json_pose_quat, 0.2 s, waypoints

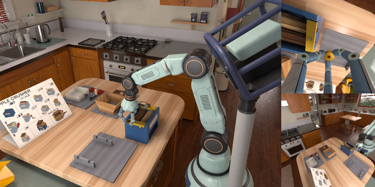R 431 -123 1109, 8 -1 -100, 47 88 3, 24, tips 0 -18 146, 19 11 146, -17 10 146. Base. Camera 194 823 1845, 15 -85 -50, -99 -17 -1
{"arm": {"position": [0.431, -0.123, 1.109], "rotation": [0.041, 0.240, 0.970, 0.004], "gripper": 0.024, "thumb": [0.000, -0.018, 0.146], "index": [0.019, 0.011, 0.146], "middle": [-0.017, 0.010, 0.146]}, "base": [0.000, 0.000, 0.000]}

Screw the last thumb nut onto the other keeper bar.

{"arm": {"position": [0.422, -0.143, 1.117], "rotation": [0.023, 0.077, 0.997, -0.004], "gripper": 0.009, "thumb": [0.000, -0.010, 0.143], "index": [0.010, 0.006, 0.142], "middle": [-0.007, 0.004, 0.141]}}
